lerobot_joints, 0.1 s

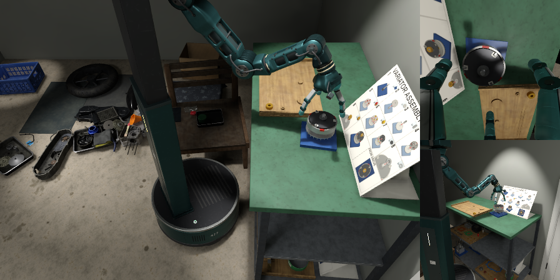R joints 45 35 89 -12 -85 -165, 439 -388 159, 0 0 -100, -45 89 0, 148, tips 0 -85 152, 73 42 152, -73 42 152. Torso joints 763. Base. Camera -290 -1075 964, 25 65 -72, 91 -42 -6
{"j1.pos": 44.9, "j2.pos": 34.5, "j3.pos": 88.5, "j4.pos": -11.5, "j5.pos": -84.6, "j6.pos": -164.5, "grip.pos": 100, "thumb_x.pos": 0.0, "thumb_y.pos": -84.5, "thumb_z.pos": 152.4, "index_x.pos": 73.2, "index_y.pos": 42.3, "index_z.pos": 152.2, "middle_x.pos": -72.9, "middle_y.pos": 42.1, "middle_z.pos": 152.3, "t1.pos": 763.3, "forward.pos": 0.0, "left.pos": 0.0, "turn_left.pos": 0.0}

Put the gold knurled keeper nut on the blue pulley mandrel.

{"j1.pos": 44.8, "j2.pos": 34.6, "j3.pos": 89.4, "j4.pos": -11.6, "j5.pos": -85.5, "j6.pos": -164.6, "grip.pos": 100, "thumb_x.pos": 0.0, "thumb_y.pos": -81.6, "thumb_z.pos": 152.5, "index_x.pos": 71.8, "index_y.pos": 41.4, "index_z.pos": 152.4, "middle_x.pos": -71.6, "middle_y.pos": 41.3, "middle_z.pos": 152.4, "t1.pos": 763.3, "forward.pos": 0.0, "left.pos": 0.0, "turn_left.pos": 0.0}
